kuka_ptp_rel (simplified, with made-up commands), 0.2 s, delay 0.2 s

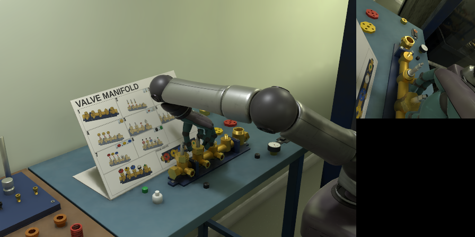R joints -65 58 -72 72 20 100 113, 501 158 90, 0 -1 -100, -41 -91 1, 38, tips 12 19 124, 24 72 125, 6 72 126, -10 42 56, -22 42 51. Torso joints 604. Base. Camera -217 966 632, 65 -65 -38, -71 -70 -1

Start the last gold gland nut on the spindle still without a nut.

PTP_REL {A1 -0.14, A2 -2.44, A3 -0.82, A4 -1.29, A5 -2.28, A6 0.71, A7 -2.78}
GRIP(51.2)
SET_thumb({thumb_x -0.1, thumb_y 1.4, thumb_z 0.1})
SET_middle({middle_x 0.0, middle_y -1.2, middle_z 0.8})
SET_ring({ring_x 0.1, ring_y 1.3, ring_z 3.6})
SET_little({little_x -0.4, little_y 0.2, little_z -0.9})
